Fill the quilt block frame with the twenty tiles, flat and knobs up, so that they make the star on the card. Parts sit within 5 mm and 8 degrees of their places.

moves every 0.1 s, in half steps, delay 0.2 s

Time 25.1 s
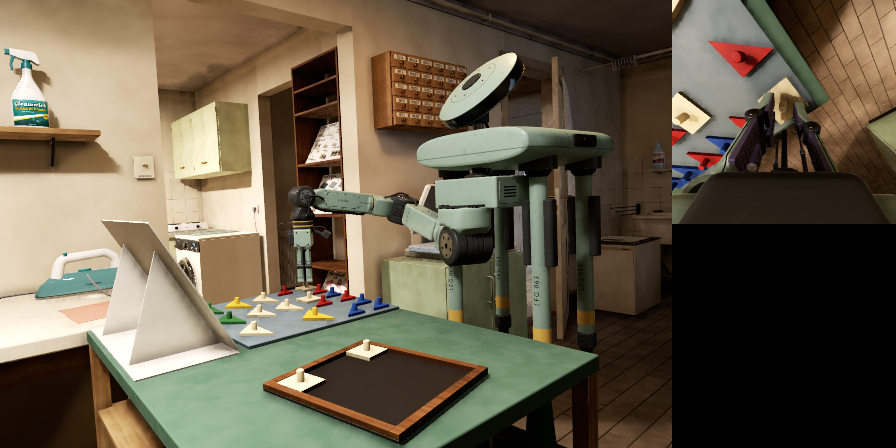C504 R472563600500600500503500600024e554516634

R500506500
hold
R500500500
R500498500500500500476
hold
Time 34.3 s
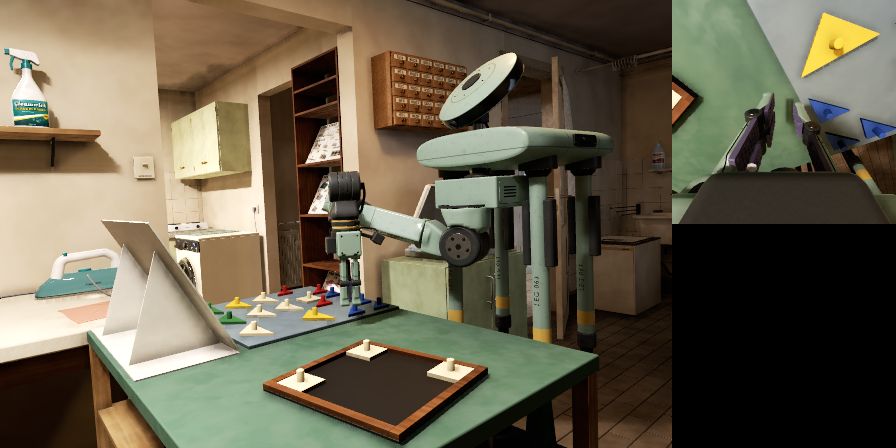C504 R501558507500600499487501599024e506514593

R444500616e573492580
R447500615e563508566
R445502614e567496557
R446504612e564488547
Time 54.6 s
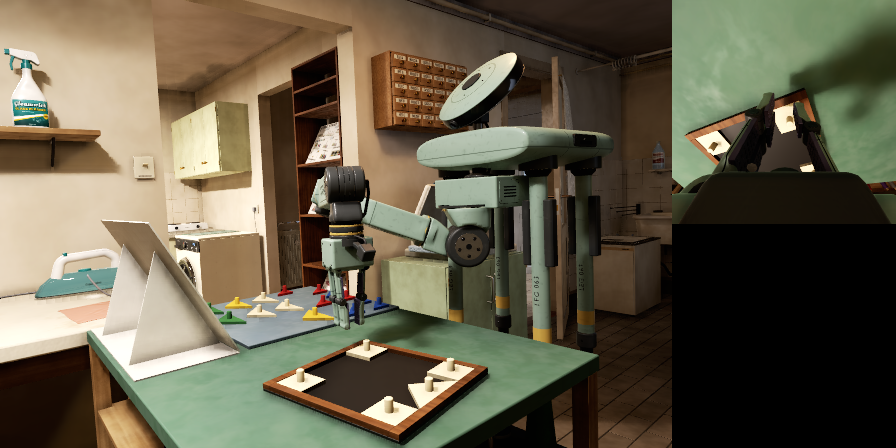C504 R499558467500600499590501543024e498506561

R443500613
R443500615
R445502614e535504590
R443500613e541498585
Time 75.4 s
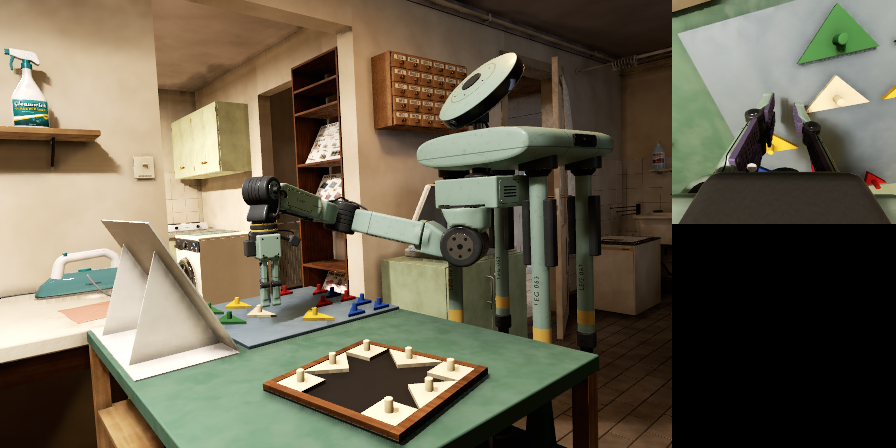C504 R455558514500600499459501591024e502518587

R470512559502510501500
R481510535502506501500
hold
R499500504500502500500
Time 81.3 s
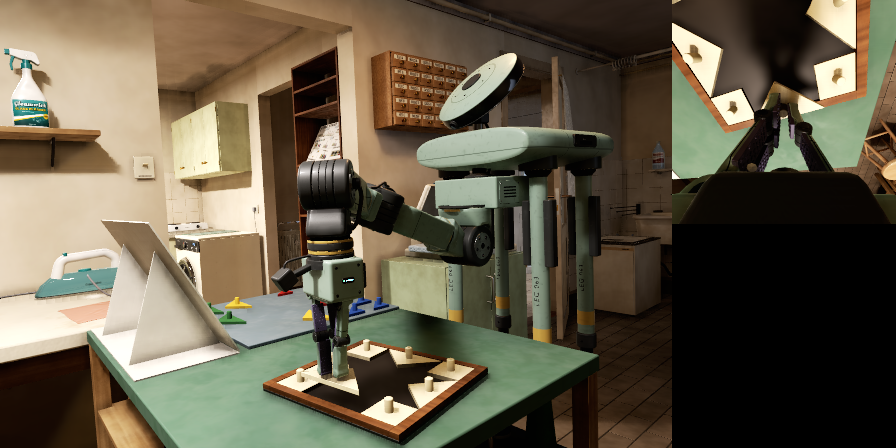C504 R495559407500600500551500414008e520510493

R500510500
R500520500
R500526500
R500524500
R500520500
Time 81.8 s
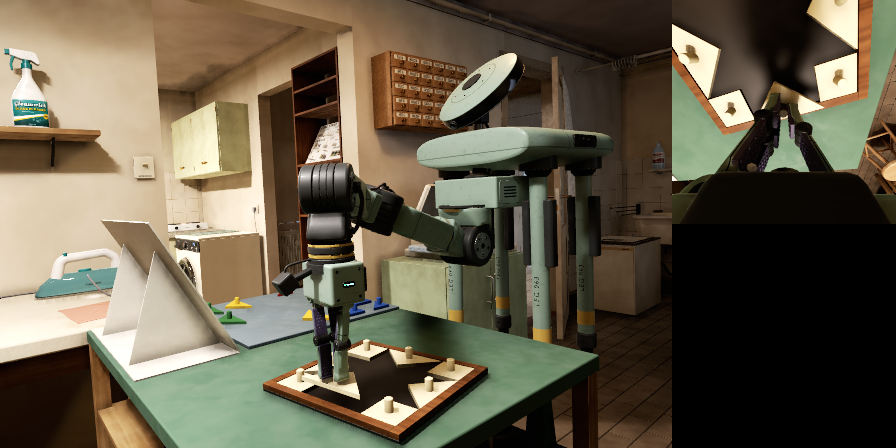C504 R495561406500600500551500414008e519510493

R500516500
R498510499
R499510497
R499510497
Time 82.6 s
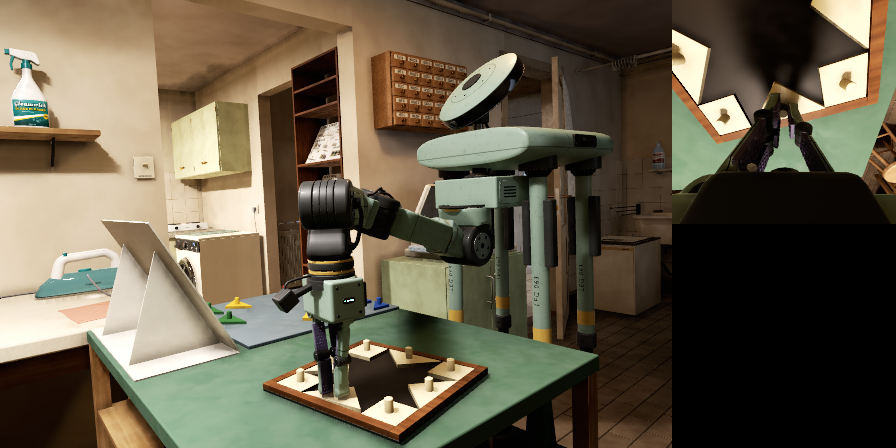C504 R495566406500600500551500414008e518513493

R500482500
R500486500
R500492500
hold
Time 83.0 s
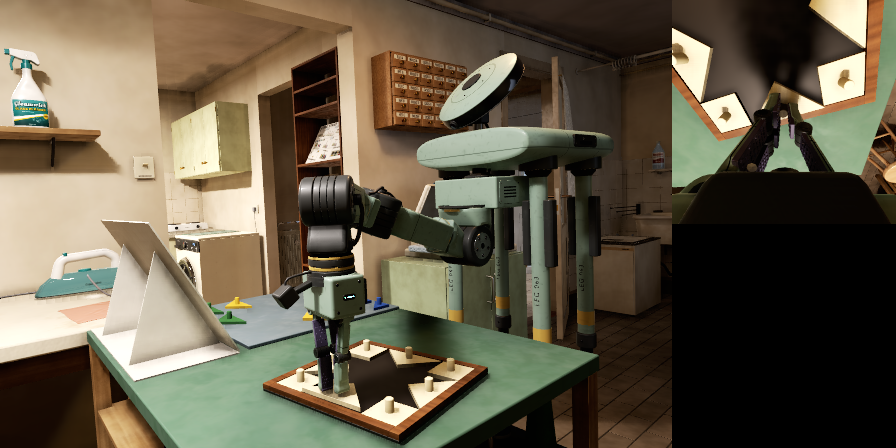C504 R495564406500600500551500414008e518512493

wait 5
R499500502500502500500
hold
R501502503500502500500
R501504503
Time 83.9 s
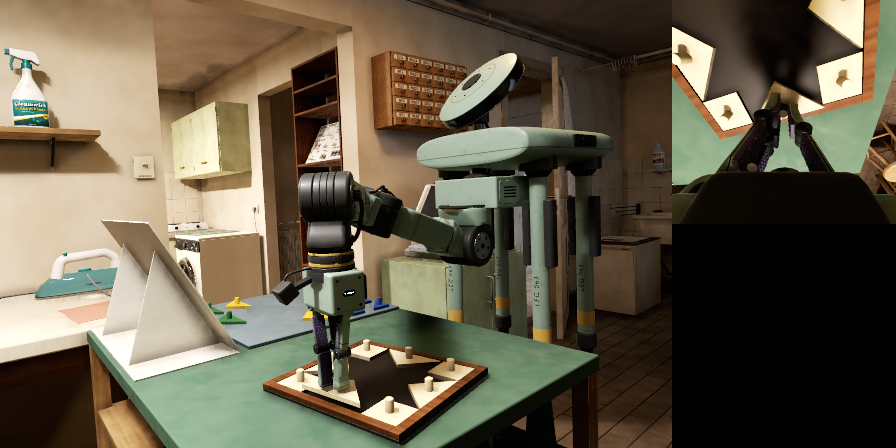C504 R495563406500600500550500414008e519511493

R499504502
R498506499
R500510500
R500512500
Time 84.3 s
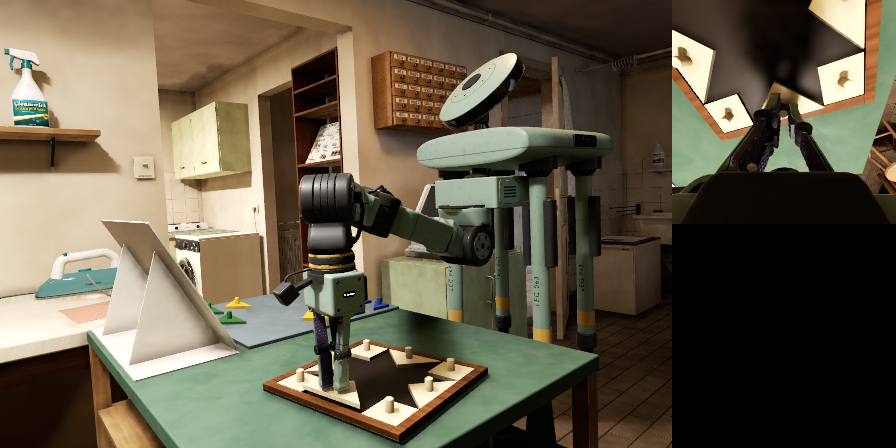C504 R495564407500600500550500413008e518511494

R498512499
R499508497
R499504497
hold
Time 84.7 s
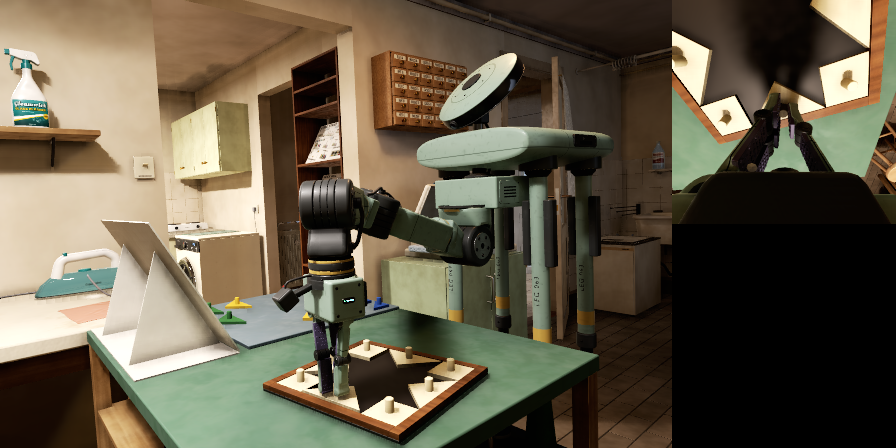C504 R495566407500600500550500413008e518512494

hold
hold
R500500500500500500515
hold
hold
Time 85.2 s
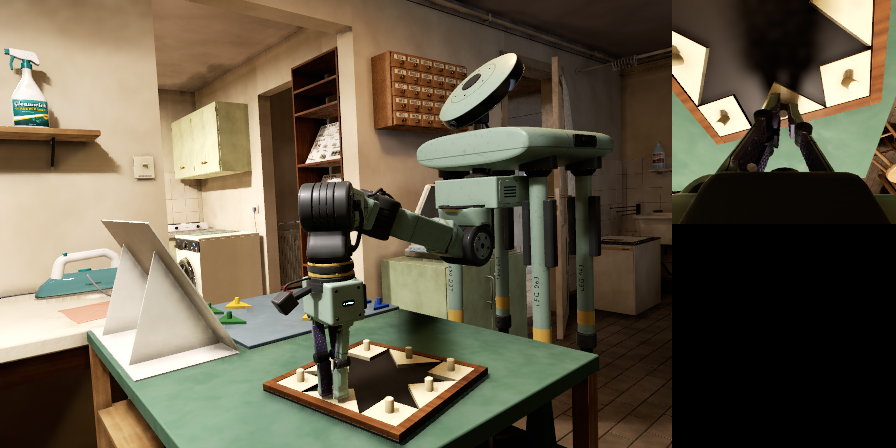C504 R495567406500600500550500413008e518513493

hold
hold
hold
R500492500
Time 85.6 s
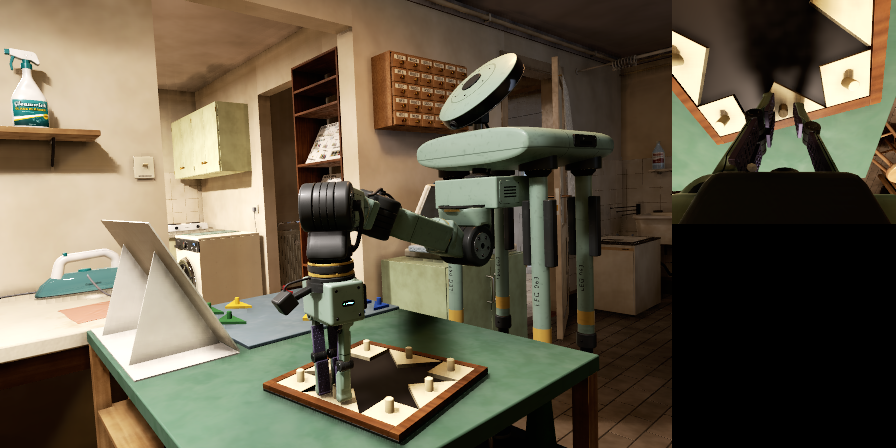C504 R495567406500600500550500413024e518513493

R500474500
R500464506
R501464515
R498474535
R494484562
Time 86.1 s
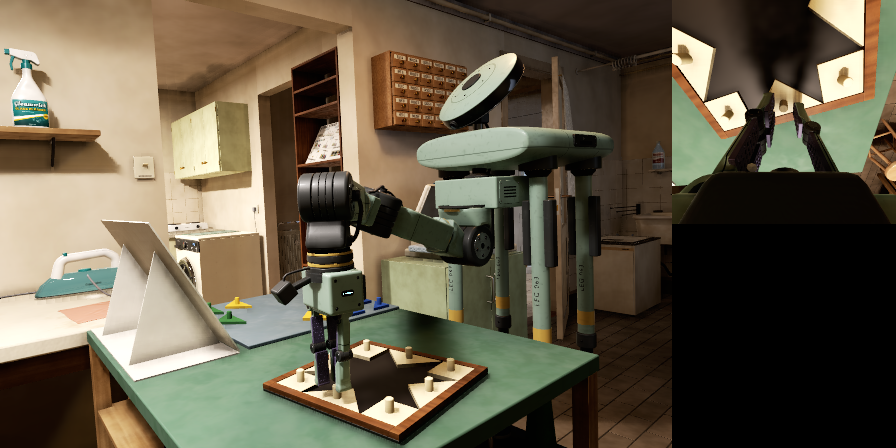C504 R495562407500600500550500413024e518511493

R492492591
R494496615e436480626
R493498629e435502636
R491498635e447508638
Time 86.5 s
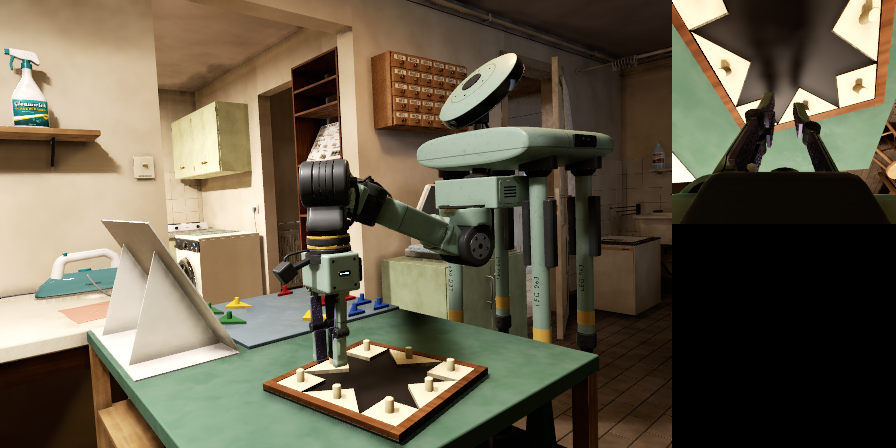C504 R494558419499600500550500413024e511504508

R491500635e459514634
R491500635e470518632
R490502637e486512631
R490500637e500504632
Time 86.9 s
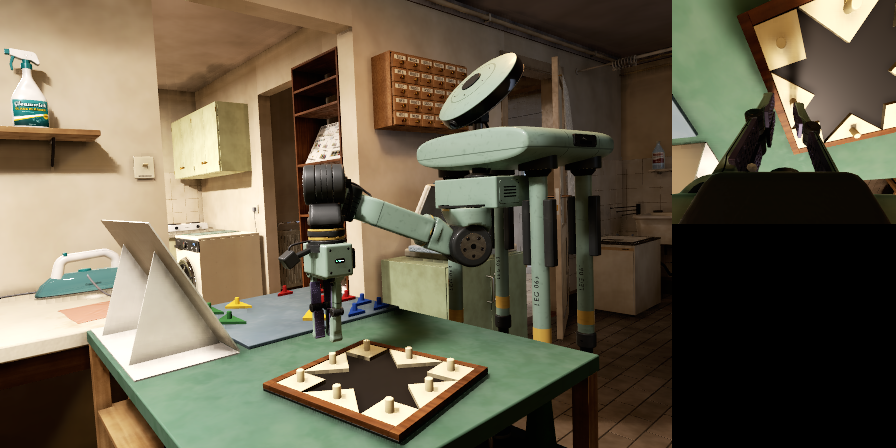C504 R493558446499600499550500413024e500505537

R491500633
R491500633
R491502633
R491500633
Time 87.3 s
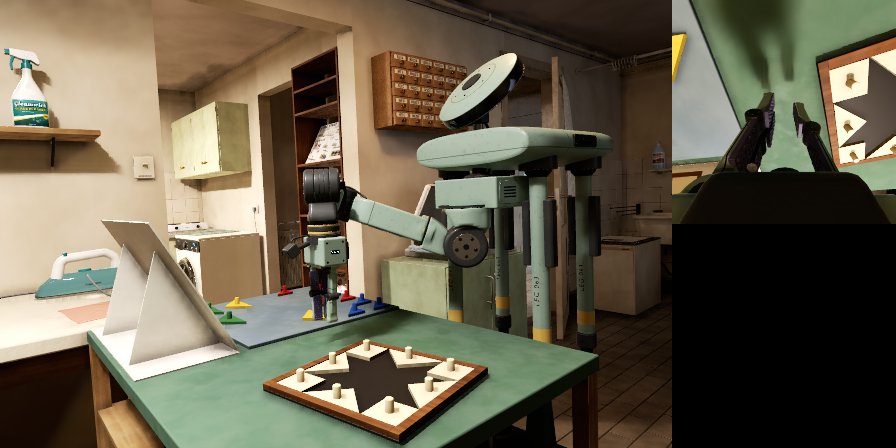C504 R491558475499600499550500413024e499506565

R491500635
R490500637
R490500637e569510613
R491500633e573510602
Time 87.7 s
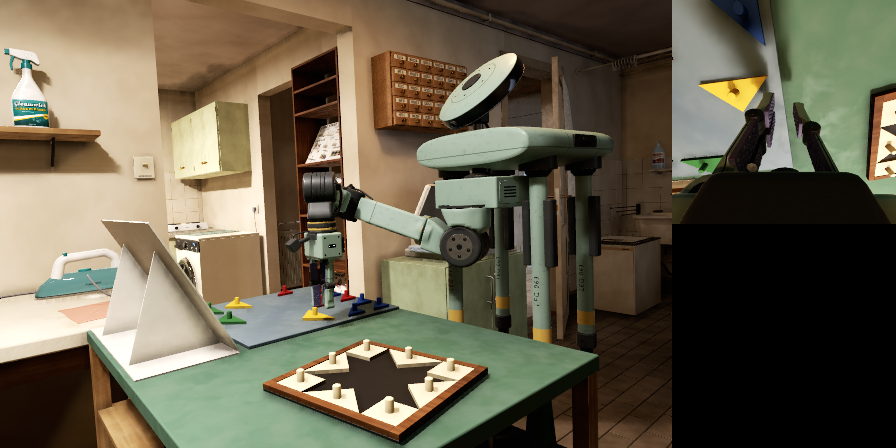C504 R489558507499600500550500413024e510509598

R491502629
R491506618
R492510604
R495512577
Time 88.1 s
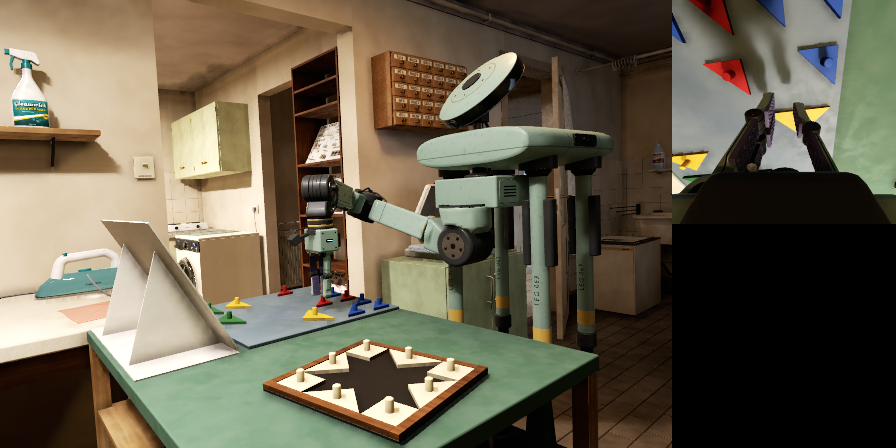C504 R487558531500600499550500413024e522511613

R498510546
R499506519
hold
hold
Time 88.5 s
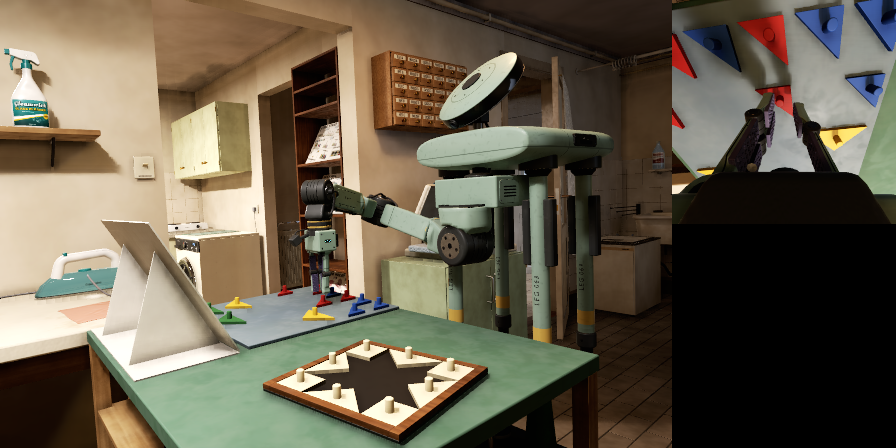C504 R486560548500600500550500413024e533516624

hold
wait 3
R499512502
R499526502
R501530503
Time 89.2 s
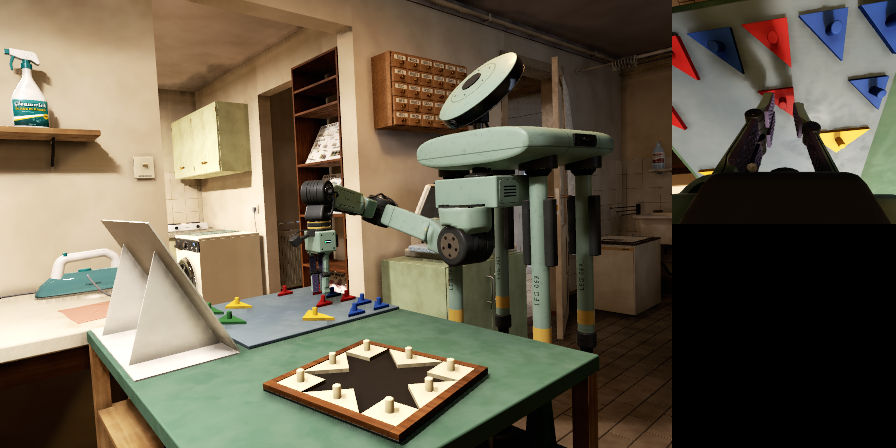C504 R486560548500600500550500413024e533516624

R500522500
R500512500
hold
hold
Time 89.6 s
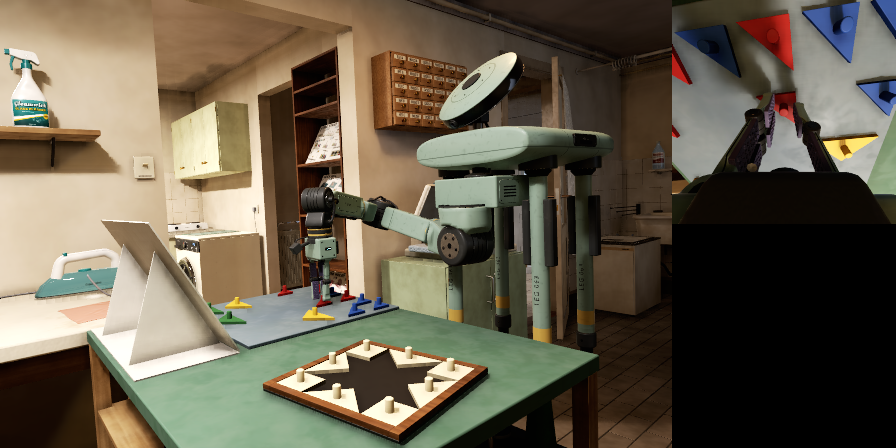C504 R486565549500600500550500413024e533518624

hold
R500500500500500500476
hold
hold
hold
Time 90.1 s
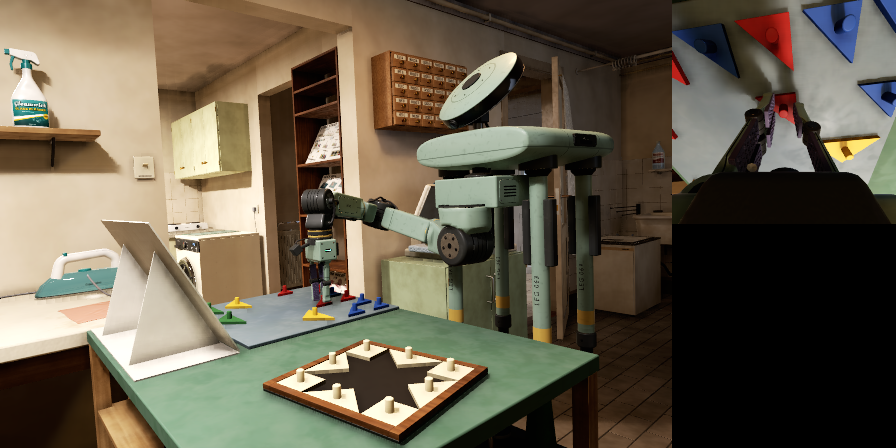C504 R486566549500600500550500413023e533519625

hold
hold
hold
hold
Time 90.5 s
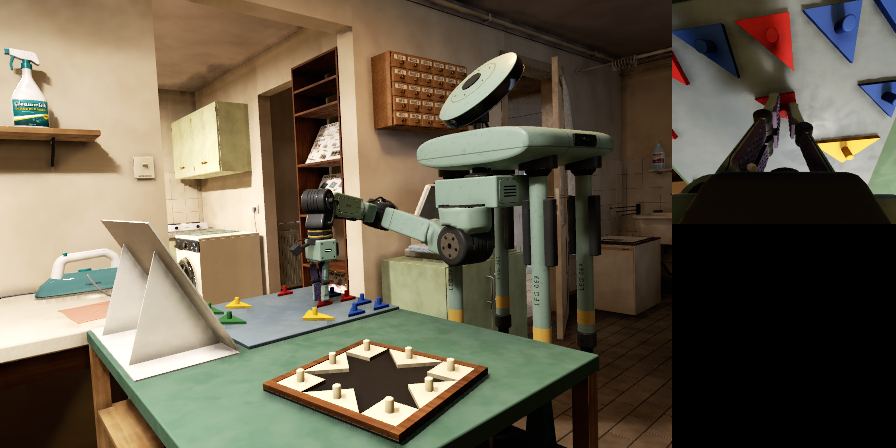C504 R486566549500600500550500413009e533519624

R500490500
R500472500
R502460494
R502464484500498500500
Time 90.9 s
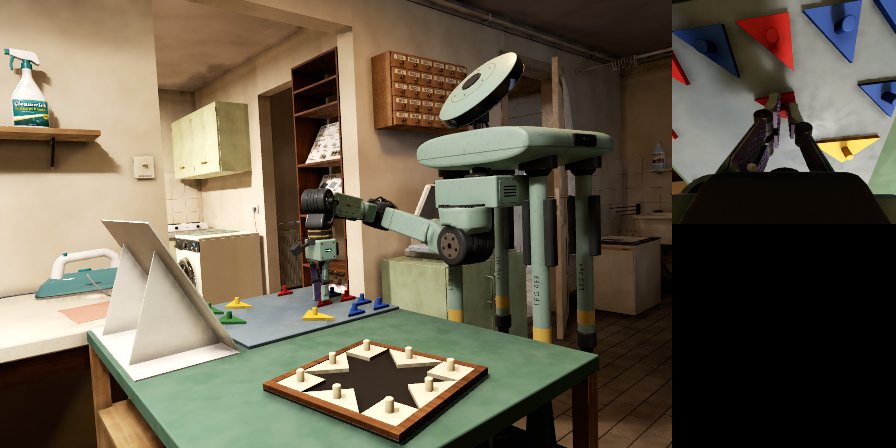C504 R486565549500600500550500413009e533518624

R504474465500496500500
R508482443500496500500
R514490416500494500500
R518496394500494500500
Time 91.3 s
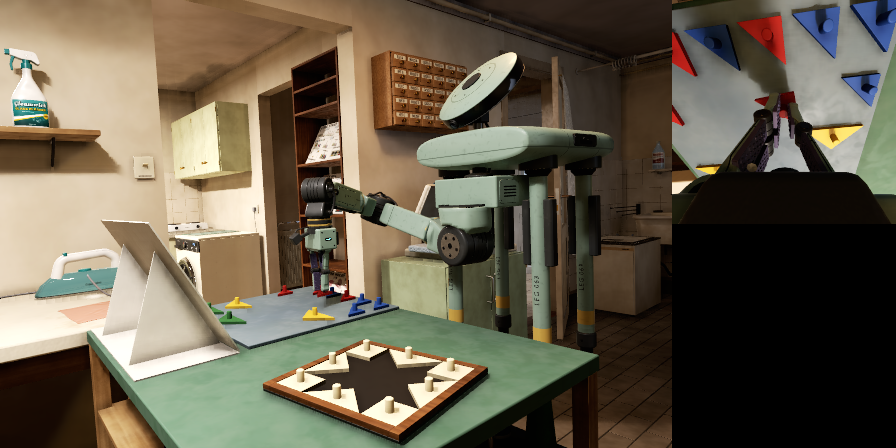C504 R487558545500600500551500414009e531514622

R519500379498494499500
R521500373498494499500
R520500375498494499500
R521500373497494501500
